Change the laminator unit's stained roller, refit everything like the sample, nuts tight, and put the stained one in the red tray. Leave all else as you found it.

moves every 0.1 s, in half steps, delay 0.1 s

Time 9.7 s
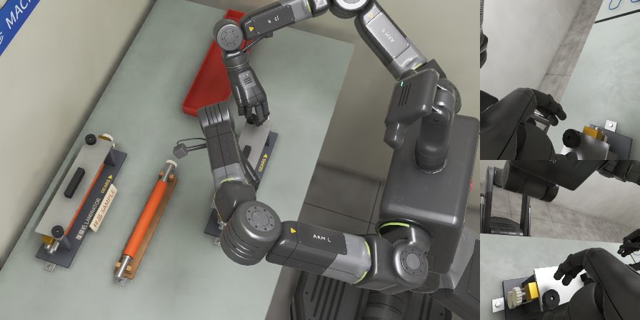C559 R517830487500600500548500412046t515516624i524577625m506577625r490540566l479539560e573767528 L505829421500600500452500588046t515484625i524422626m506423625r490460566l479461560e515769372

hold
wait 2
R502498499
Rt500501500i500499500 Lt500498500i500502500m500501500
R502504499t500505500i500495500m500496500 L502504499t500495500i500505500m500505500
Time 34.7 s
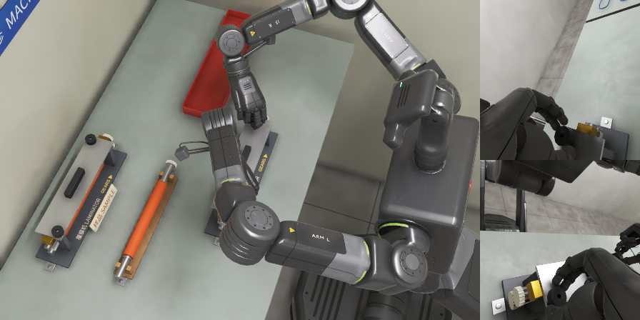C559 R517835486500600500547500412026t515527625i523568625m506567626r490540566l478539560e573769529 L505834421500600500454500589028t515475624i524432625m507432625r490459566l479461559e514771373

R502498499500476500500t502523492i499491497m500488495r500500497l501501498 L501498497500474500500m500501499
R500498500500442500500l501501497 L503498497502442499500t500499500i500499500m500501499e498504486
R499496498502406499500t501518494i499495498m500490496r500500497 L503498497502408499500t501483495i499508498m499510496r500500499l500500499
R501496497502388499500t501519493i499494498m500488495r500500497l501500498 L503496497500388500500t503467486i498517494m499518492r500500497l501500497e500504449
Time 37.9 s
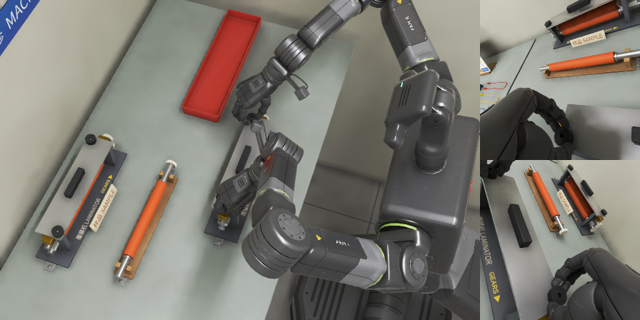C559 R517835485500600500408500461019t515530624i523563624m505565625r490543556l478542551e597775547 L506834421500600500592500539020t515471624i524437625m507435625r490457557l478458552e526752360

Rt499515496i500495499m501491497 Lt502485496
Rt499512496i500496499m501492497 Lt502487496m500509497
R502496499500504500500t499506499i500498500m500496499 L502498499500502500500t501494499i499503500m500504499
R502496499500506500500t500501500i499500500m499500500 L502496499500504500500t500501500i500499500m500499500
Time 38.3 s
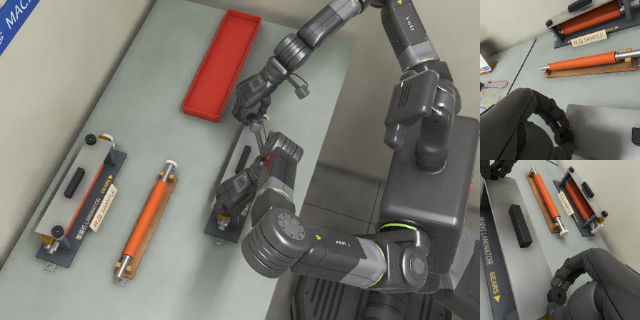C559 R517834485500600500408500461020t515529624i524563625m507566625r490543556l478542551e597776547 L506834421500600500592500539020t516471624i524437625m506436625r490457556l478458551e526752360

R502496499502510499500t500499500i499501500m499501500 L502496499500510500500t500501500i500499500
R502494499500516500500t500499500i499502500m499501500 L504496499500518500500t500502500i500498500m500498500e504498488
R501494497500538500500t500498500i500502500m500502500 L504494499500540500500t500502500i500498500m500498500
R501494497500566500500t500497500i500504500m500504500 L504494499500566500500t500504500i500496500m500496500
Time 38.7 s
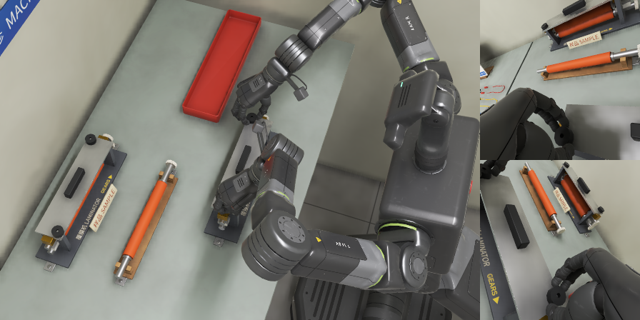C559 R516834485500600500405500468024t515527624i523565625m505567626r490543556l478542551e597774547 L506834421500600500595500532024t516473624i524435625m506433625r490457556l478458551e526752358

R501494496502586499500t500494500i500506500r500498504l501498502 L503496497500586500500t500504500i500495500m500495499r500500503l501502502e508526409
R499494496500602500500t500495500i500506500r500499503l501497503 L503496495500600500500m501496500r500501504l501502505
R499494496500610500500t500497500i500503500m501501500r500498507l500498505 L503494495500608500500i500497500m501498500r500502507l500501504e517550387
R499496498500602500500r500499504 L503496495503602501500t500501500r500501504l500501506
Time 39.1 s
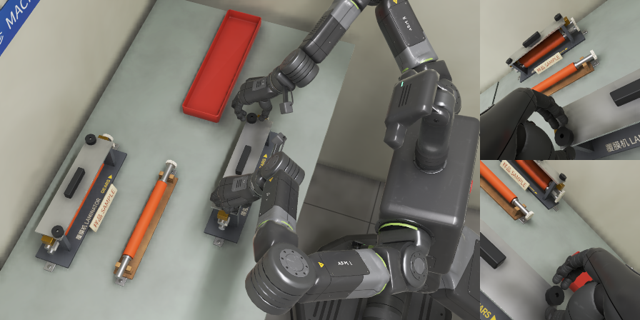C559 R516833485500600500403500523034t515523624i523572625m505571626r490542558l479540553e589768540 L506833421500600500597500477033t515477624i524430625m506428625r490458558l479460553e528756341

R499496498502592499500i500499500r500500504l500500502 L501496497503592501500r500499503
R500498500502584499500r500500502l501500502 L501496497500582500500r500500502l501500504e512538448
R501498502500580500500r500500502 L500494500500580500500r500500502
R503498501499578498500r500500502 L500496500500578500500e489562472
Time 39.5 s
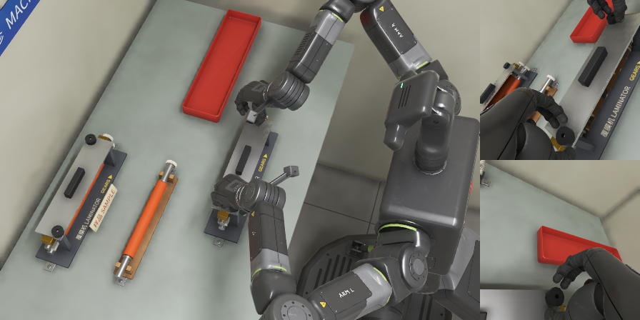C559 R516833485499600500438499578035t515522624i523572625m506571626r490541563l478539557e576762527 L507833420500600500562500421035t515478624i524428625m507428625r490458563l478461559e531766325

R503498501499580498500r500500502l500500502 L502498499501580502500r500501501e475588481
R500498500500584500500r500499501 L501500497500584500500r500501501e466596494
R501500502500588500500r500499501e463498447 L501500497500590500500e463588514
R503500503500596500500e469492445 L502500499500598500500r500500501
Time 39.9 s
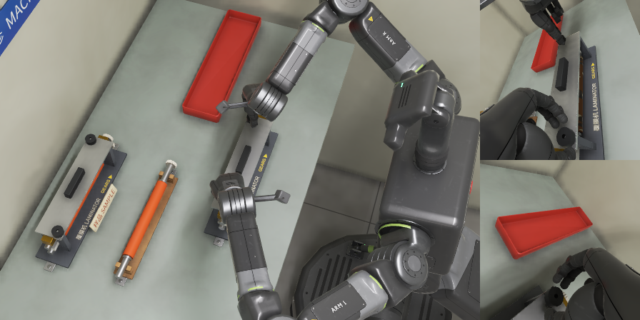C559 R516833485500600500491500600035t515522624i523572625m506571626r490541566l479539559e567762517 L506833420500600500510500401035t515478624i524428625m507428625r490460565l479461560e527781321

R504494505500608500500 L502496499501610502500
R503498503500614500500e468522466 L503498501501616502500
R501500504500616500500 L501498502500618500500
R503500503500614500500 L501498502500618500500
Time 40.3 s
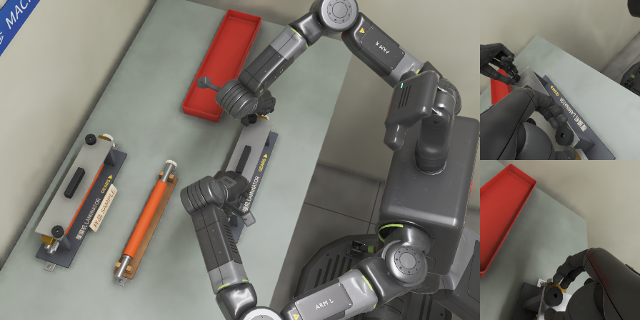C559 R516833485500600500560500580035t515522624i523572625m506571626r490540566l479539559e561763508 L506833419500600500440500420035t515478624i524428625m507428625r490460566l479461560e518791332

R506498504500616500500e490526509 L501498502498618501500e465500604
R505498503500618500500 L501498502499618503500e473490604
R507498502500618500500 L501498502499618503500e484472598
R507500502498616501500 L501498504499620503500e495446594
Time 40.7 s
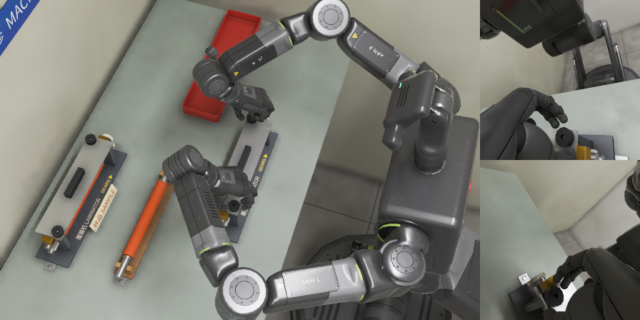C559 R516833486500600501599500511035t515522624i523572625m506571626r490540566l479539559e559768509 L506833420500600501401501489035t515478624i524428625m507428625r490460566l479461560e511792351

R505500503498616501500 L501498504497618505500e509420584
R504500501500608500500e547500565 L501500502497608505500e517412570
R506502498500594500500e548512568 L500500500499594503500e518428553
R505502496500574500500 L499502498498574501500e514456537
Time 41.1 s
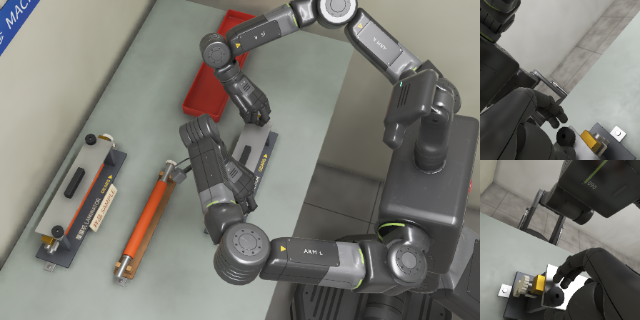C559 R516833486500600500576500435035t515522624i523572625m506571626r490540566l479539559e566768520 L506833420500600501424499565035t515478624i524428625m507428625r490460566l479461560e512778367

R504502499500554500500e535506541 L499502498498556501500e514470525
R501498497501532502500 L499500498500532500500
hold
L501496497500502500500
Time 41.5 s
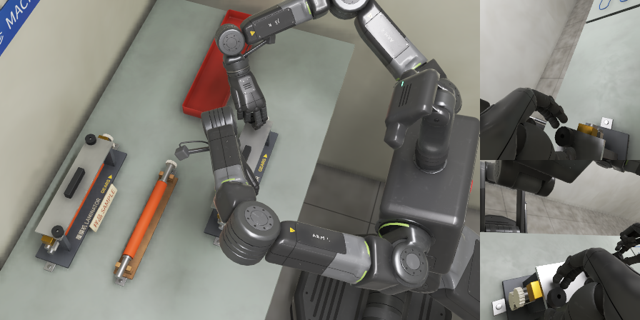C559 R517834486501600500544500410035t515522624i523572625m506571626r490540566l479539559e573769529 L505834420500600500456500590035t515478624i524428625m507428625r490460566l479461560e514771373

hold
hold
L502498499
Rt500502500m500498499 Li500501500m500501500
R502500499500498500500t500505500i500496500m500494499 L502500499500498500500t500496500i500505500m500505500
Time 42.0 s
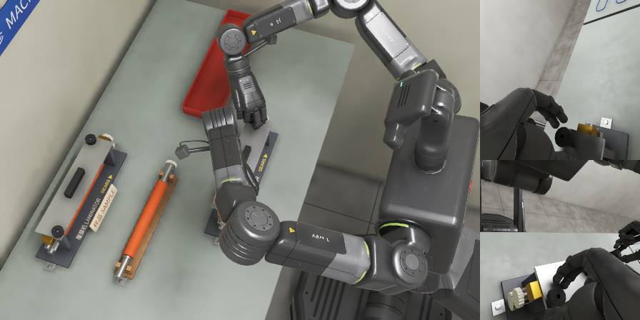C559 R517834486500600500543500410035t515522624i523572625m506571626r490540566l479539559e573769530 L505834420500600500457500590035t515478624i524428625m507428625r490460566l479461560e514771373

R502500499498496501500t500505500 L502500499500496500500
R501500497498492501500t500505500i500496500m500495500 L502500499502492499500i500505500m500505500
R500498500500490500500t500504500i500496500m500501500 L502500499502490499500t500497500i500504500m500504500
R500498500502486499500t500503499i500499500m500499500 L501500497500486500500t499497500e501498497
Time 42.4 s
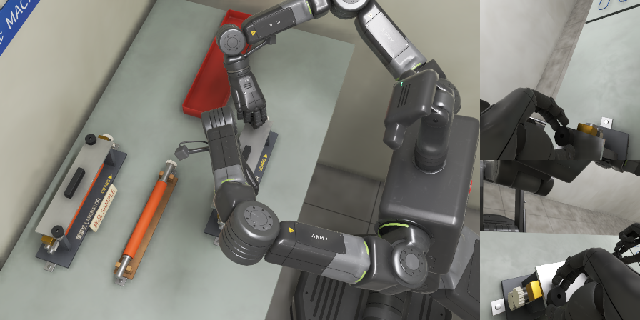C559 R517834486500600499546499411026t515527624i523568625m506567625r490540566l479539559e573770529 L505834421500600500454500589026t516474624i524433625m507433625r490460566l479461560e514771373

R502498499500482500500t502522492i499491497m499489495r500500498l500500498 L501498497500482500500t500501500i500501500m500501500
R502498499500454500500t504536483i498483494m499480491r500500497l501500497 L501498497500454500500t501488497i499507498m499507497r500500499l500500499
R501498497500416500500t505538481i498482493m499479490 L501498497500416500500t503473490i498513495m499513494r500500497l500500497e496508476
R499496496502392499500t504537482m499478490r500500497l501501497 L503498497500392500500t503473490i498514495m499514494
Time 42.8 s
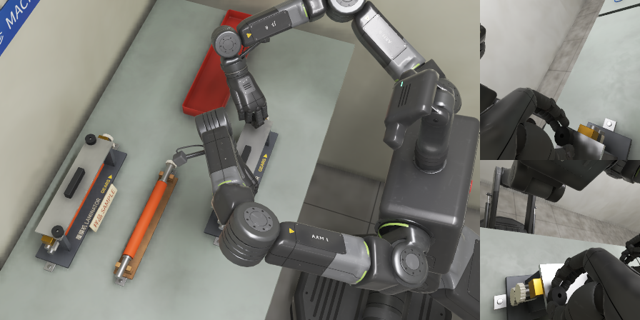C559 R517834486500600499560500420019t516531623i523563624m506566625r490540564l479539558e570771527 L505834420500600500440500580023t515473624i524436625m506434625r490460566l479461560e514771371

R501496496502384499500t502535484i498485495m499479491r500500497 L503496497500386500500t502480494i498510497m500511496r500500497e503500440
R501496497501384502500t499531487i498487496m500483493l500500498 L505496496502384499500t501482494r500500497l501499498
R501496497500384500500t496525490i498490497m502486495r500500497l500500498e475490449 L506496498501384502500t501483494i498509497m500510496l501499498e502528405
R501498497500382500500t494518493i499494498m502490496l500500498 L504496499500384500500t501484495i498508498m499509497r500500497l501499498
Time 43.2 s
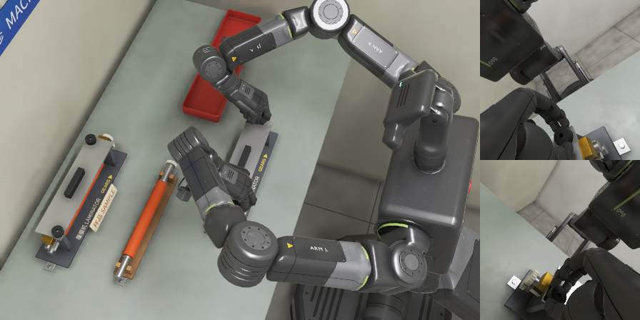C559 R516834486500600500599500486016t520532623i524563624m504564624r490540561l479540555e560773515 L506834420500600500401500514020t515471624i524437625m506435625r490460562l479460556e514772360

R501498497502382499500t493512496i499497499m501493497r500501497l500501498 L504498499500384500500t501489497i499505498m500506497l500500498e516532396
R503498497501382502500t493508497i499499500m501495498l500501498 L504496501500384500500t501490498m500506498r500499497l500500498
R503498497501384502500t493505498i499500500m501496498r500501498e516466499 L504498501500384500500t502489497m500507497l500500498
R503498497500386500500t494506498m501494498l500501499e527450499 L504498501501386502500t502487496i499506498m500508497r500499498l500499498
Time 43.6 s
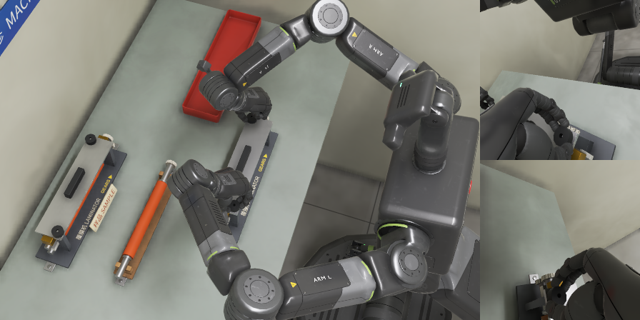C559 R515834486500600500578500563019t517530624i524563624m506566625r490541558l479540552e559769510 L506834420500600500422500437021t514471624i524437625m506434625r490459559l479460554e518778339

R505498496500386500500t496512497i500497499m500492497r499501499 L503496501501388502500t502482494i498509497m499510496r499499498
R505498496500394500500t498520494i499493498m499488496r499502499 L503496501503398501500t503479493i498510497m499512495l500499499e549448458
R506498498500408500500t499525491i499490497m499485494 L503496501503410501500t503477492i498512497m499514495r499499499
R506498500500418500500t499523491e535486537 L503496503500420500500t503476491i498513496m500514494r500499499l500500499
